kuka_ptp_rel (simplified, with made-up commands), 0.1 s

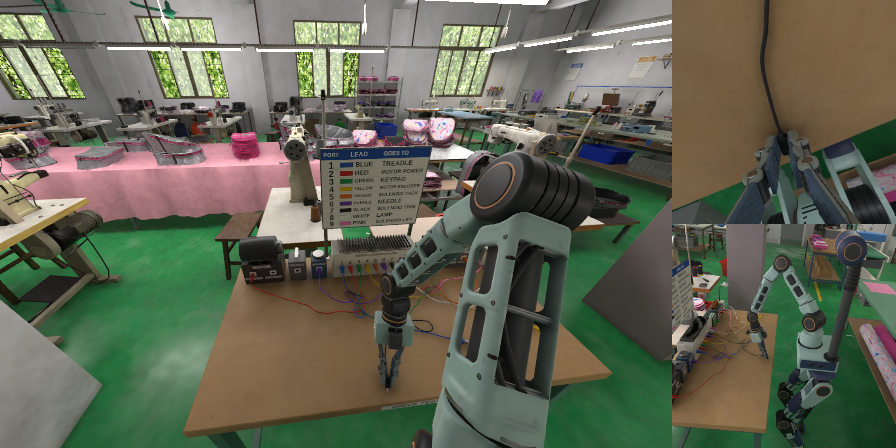R joints 37 39 29 128 -26 41 -155, 297 -50 27, -34 7 -94, -20 -98 0, 13. Torso joints 364. Base. Head -6 32. Camera 10 126 722, 84 -9 -53, -10 -99 0

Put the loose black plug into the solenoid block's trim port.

PTP_REL {A1 2.42, A2 -1.87, A3 1.02, A4 -0.40, A5 3.37, A6 1.56, A7 0.30}
GRIP(0.6)
